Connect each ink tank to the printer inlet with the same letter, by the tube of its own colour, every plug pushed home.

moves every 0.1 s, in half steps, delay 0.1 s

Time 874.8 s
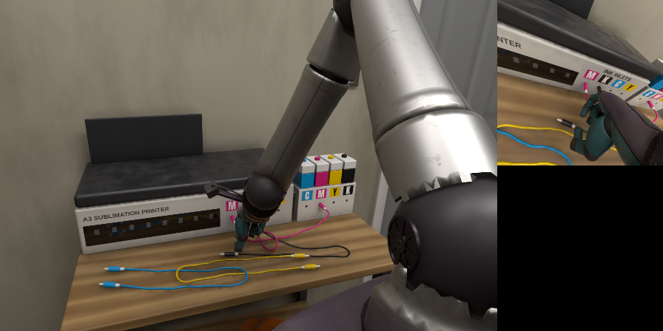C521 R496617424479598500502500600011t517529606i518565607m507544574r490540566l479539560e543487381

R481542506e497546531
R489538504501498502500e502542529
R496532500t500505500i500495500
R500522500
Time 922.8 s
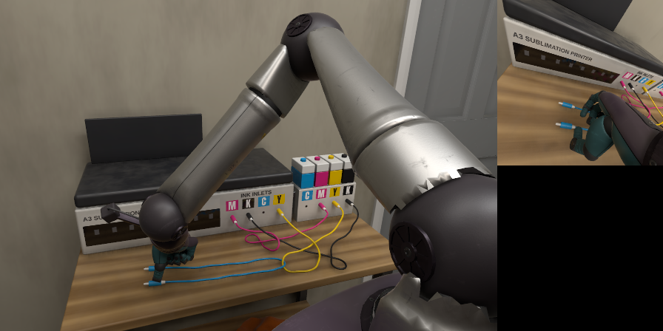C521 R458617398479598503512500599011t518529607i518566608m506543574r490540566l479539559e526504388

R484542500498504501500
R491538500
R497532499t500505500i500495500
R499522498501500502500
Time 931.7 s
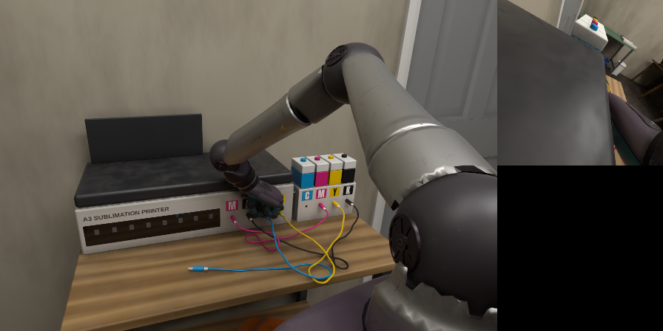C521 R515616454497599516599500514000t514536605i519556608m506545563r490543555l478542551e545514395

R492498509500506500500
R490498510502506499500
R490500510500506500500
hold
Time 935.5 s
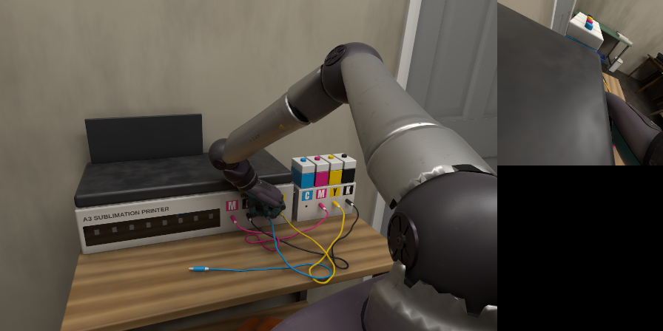C521 R515615454498598518600501509004t515534604i519561608m506545563r490543555l478542551e545513395

R500502491499488498500t498496501
R500502491499488498500t498496501
R500502491502488499500t498496501
R501502490502488499500
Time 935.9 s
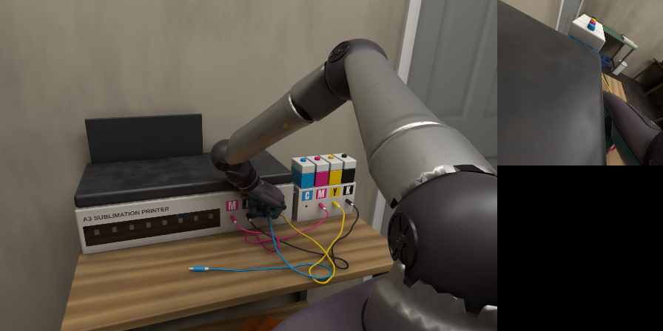C521 R515615454496598517599501516006t515532604i519561608m506545563r490543555l478542551e546512395

R502504492502488499500t497496501
R502504492499488498500
R501504493499488498500t498497500
R502502492499488498500
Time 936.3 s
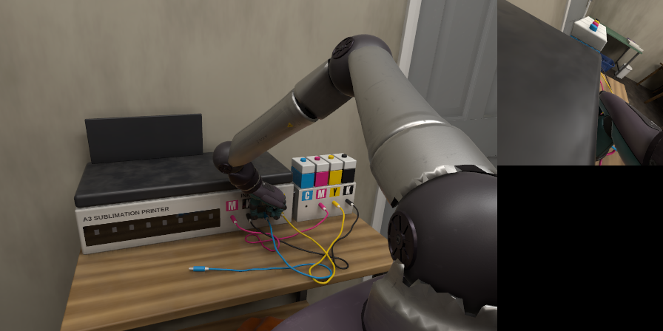C521 R516615453495598517598501522007t514531604i519561608m506545563r490543555l478542551e548510394

R502502492502488499500
R502502492502488499500
Rt499498500i499501500
Rt499499500
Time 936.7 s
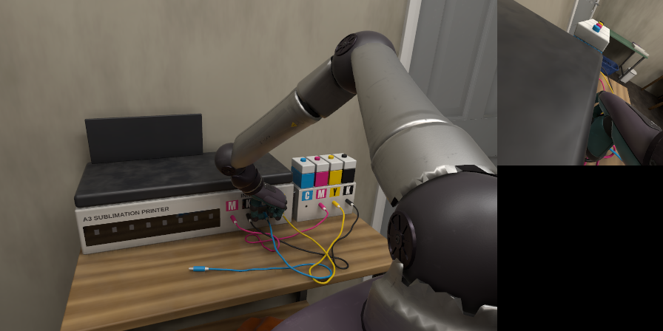C521 R516616452495598517596500529008t513530604i519561608m506545563r490543555l478542551e549509394

Rt500500499
Rt504501502i500495500m500499511r500497511l501497509
Rt505501503
Rt504502503
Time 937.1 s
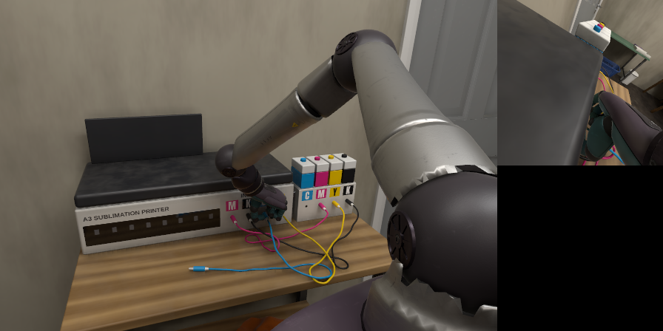C521 R516616452495598517595500530007t513530604i518560608m506544565r490542558l478541553e549509393

Rt503503501i501495500m500500503
Rt502502500i501495500
Rt501500500i500499500
Rt501507497i501494496m500500499r500500498l500500499
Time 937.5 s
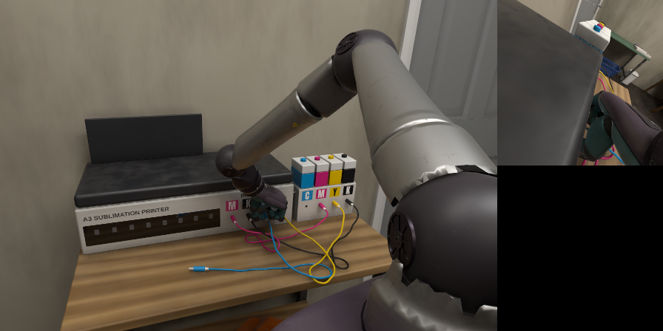C521 R516616452495598517595500531002t517532607i519555609m506543574r490540566l479539560e549509393

Rt502513493i502488491m500500497r500500497l501500497
Rt503518490i504485488
Rt503516491i503485489m500500497r500500497l501501497
Rt503517491i503483489m500500497r500500497
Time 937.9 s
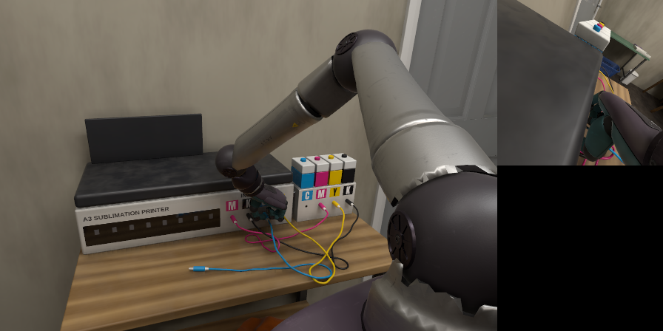C521 R516616451495598517595500530000t517535606i520555608m506543572r490540564l479539557e549509393

Rm500500497l500500498
Rm500500497r500500497l500500498
Ri504483488m500500497l500500498
hold
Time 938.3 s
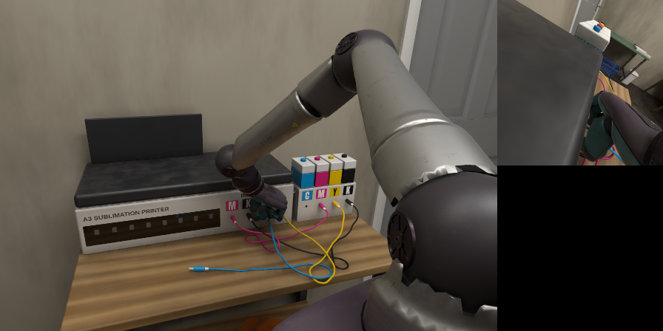C521 R516616452495598517595500530000t517535606i519555608m506544568r490540561l479539555e549509393

R499500503m500500497r500501497l500501498
R498500508
R494498513
R492498518m500501498r500501499l500501499
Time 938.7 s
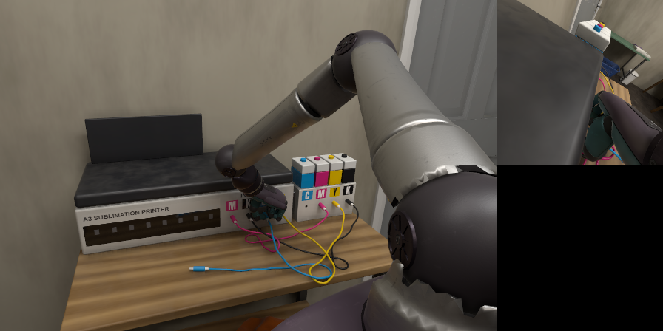C521 R516616452495598517595500530000t516535606i519555608m506544564r490541557l478541552e549509394

R491496521
R491496524
R490496522m500501500r500501499
R489496520
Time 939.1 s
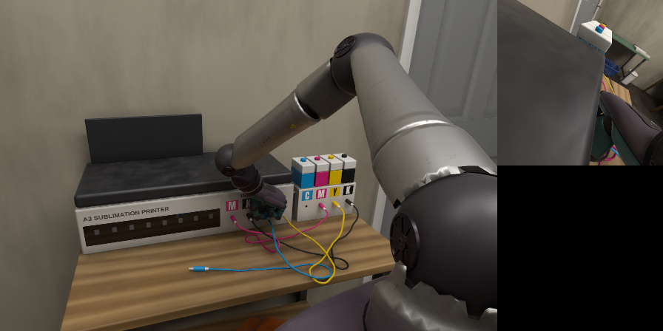C521 R516616453495598517595500530000t513535605i519555608m506545563r490542556l478541551e548510394

hold
hold
hold
hold
R490496515501502502500
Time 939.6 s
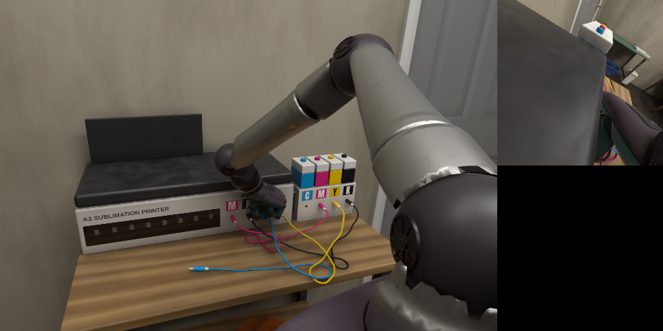C521 R516616454495598517595500530000t513536605i519555608m506545563r490543556l478542551e548511394

R488496516501504502500
R487496514500506500500
R486496515500506500500
R486496515500506500500
